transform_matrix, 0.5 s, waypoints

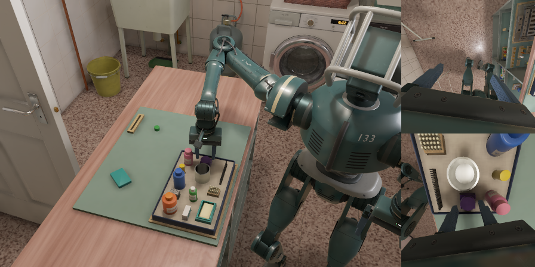R 234 -405 86, 1 0 -100, 54 -84 0, 47. L 363 206 278, 0 0 -100, 0 -100 0, 110. Base. Camera 960 125 1024, -59 -44 -68, -60 80 -1
right matrix: 0.842 0.540 0.009 0.234 0.540 -0.842 0.003 -0.405 0.009 0.003 -1.000 0.086; gripper: 0.047
left matrix: 1.000 0.001 0.000 0.363 0.001 -1.000 0.000 0.206 0.000 0.000 -1.000 0.278; gripper: 0.110
base: 0.000 0.000 0.000

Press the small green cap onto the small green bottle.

right matrix: 0.832 0.555 0.005 0.221 0.555 -0.832 -0.004 -0.469 0.002 0.006 -1.000 0.138; gripper: 0.041
left matrix: 1.000 0.001 0.000 0.362 0.001 -1.000 0.000 0.206 0.000 0.000 -1.000 0.278
